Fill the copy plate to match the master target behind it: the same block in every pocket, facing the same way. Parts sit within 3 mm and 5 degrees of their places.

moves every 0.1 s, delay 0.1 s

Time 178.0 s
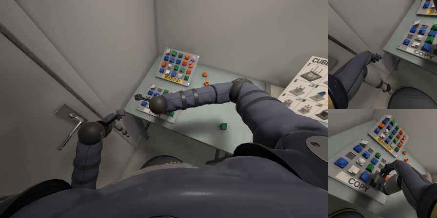C562 R501649329500600500538499593023t515529624i524567625m507567625r490542556l478541551e571592312 L449641299533595500550483415096t515512623i521394624m504394625r487393622l472396602e427629209

R500514500
R500509500
R500505500
R500502500
hold
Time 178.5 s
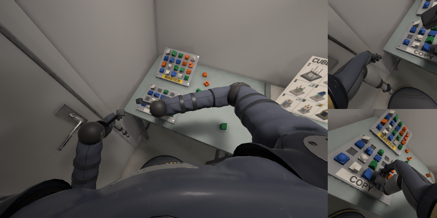C562 R501654329500600500537500593023t515529624i524567625m507567625r490542556l478541551e571594311 L449641299533595500550483415096t515512623i521394624m504394625r487393622l472396602e427629209

hold
R501502499500501501500
R501505498500502501500
R501506499
R500505500
R500505500
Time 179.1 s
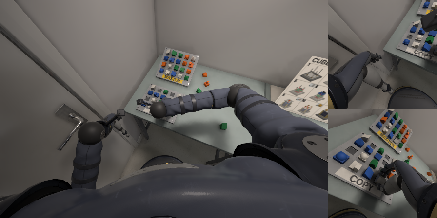C562 R501656329499600500539500592023t515529624i524567625m507567625r490542556l478541551e571595310 L449641299533595500550483415096t515512623i521394624m504394625r487393622l472396602e427629209

R500505500t500512497i499494499m500495499r500501499
Rt500504499i500498500m500498500r500501500
R501501501t500499500i500501500m500501500r500499500
Rt500498500i500502500m500502500r500499500
Rt500498500i500503500m500503500
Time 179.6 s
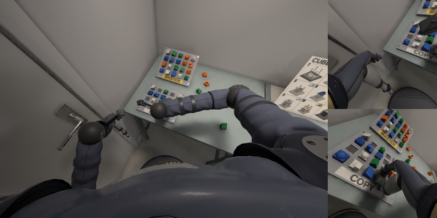C562 R501658329499600500539500592026t515527624i524568625m507568625r490542556l478542551e571596310 L449641299533595500550483415096t515512623i521394624m504394625r487393622l472396602e427629209

Ri500503500
Rt500499500m500501500
R500499500i500502500e499497502
R500494500t500499500e500495503
R499488500i500499500e501495503
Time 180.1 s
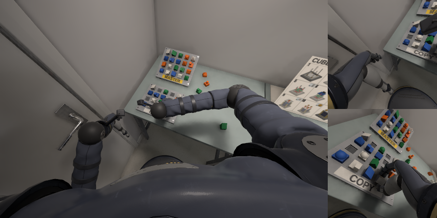C562 R501658329499600500539500592031t515525624i524571625m507570625r490542556l478541551e571595310 L449641299533595500550483415096t515512623i521394624m504394625r487393622l472396602e427629208

R500480500t500499500i500499500r500500502l500499501e501493504
R501475500t500496500i500502500m500503500l500499504e502491506
R505477504500501500500t500496500i500503500r500499506l500499503e506490505
R513481509500503500500r500499504l501499505e512490503
R525487517500505500500t500498500m500501500l501499504e522488500
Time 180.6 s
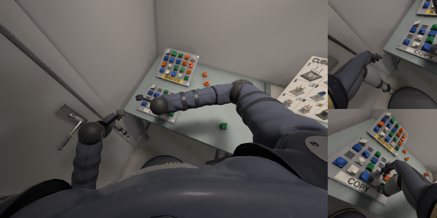C562 R503647330499600501540500592037t515521624i524573625m507573625r490541561l478540554e574590312 L449641299533594500550483415096t515512623i521394624m504394625r487393622l472396602e427629209

R536493523500507500500r500500502l501499504e530487497
R545497530500509500500r500500502l500500502e536486493
R551498534500510500500r500500502l500500502e538485490
R553499535500510500500r500500502e536485489
R553500535500510500500r500500502e532485489
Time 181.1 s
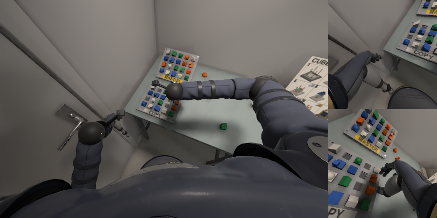C562 R526644345499600500554500584039t515520624i524574625m507573625r490540564l478539559e593583308 L449642299533594500550483415096t515512623i521394624m504394625r487393622l472396602e427629208

R553501535500510499500
R552500535500510499500
R547502531500509500500
R540505527500508500500
R528510519500506500500
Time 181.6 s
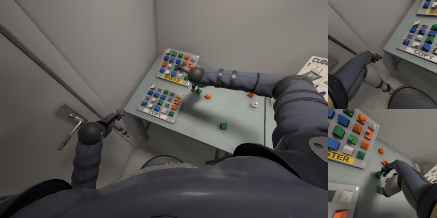C562 R554644363500600500568500573039t515520624i524574625m507573625r490540566l478539560e604577302 L449641299533595500550483415096t515512623i521394624m504394625r487393622l472396602e427629209

R517513511501503500500e501500499
R508513505501501499500
R502509502
R499506499
hold
